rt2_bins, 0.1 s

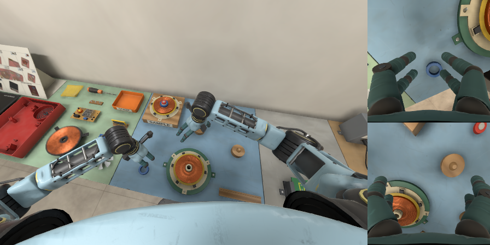R 440 -73 109, 13 7 -99, 47 -88 0, 112, tips 19 -77 125, 19 77 125, -19 76 125, -19 -76 125. L 337 157 79, 10 -11 -99, -73 -68 0, 43, tips 19 29 131, 19 -30 131, -19 -29 131, -19 29 131. Base. Head -4 57. Camera 123 -4 671, 54 -4 -84, -6 -100 0

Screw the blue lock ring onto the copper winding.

0 145 124 130 130 124 124 0 128 128 128 128 128 128 128 128 128 128 128 128 122 131 123 131 131 134 157 128 128 128 128 128 128 128 128 128 128 128 128 128 128 128 128 128
